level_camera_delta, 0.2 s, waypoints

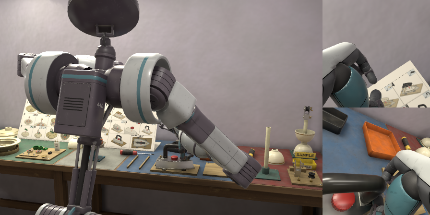R 140 617 1686, 0 100 0, 73 0 69, 0, tips 24 45 133, 27 72 136, 9 54 82. L -163 334 2027, 12 93 35, -29 37 -88, 5, tips 25 -40 134, 26 -77 136, 9 -54 92. Base. Camera 677, 0 20 98, 100 0 0

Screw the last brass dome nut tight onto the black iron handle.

R502500501499452500503t501494500i499505500m500500500 L501500499500500500499t500501500i500500500m500500499 B500500500
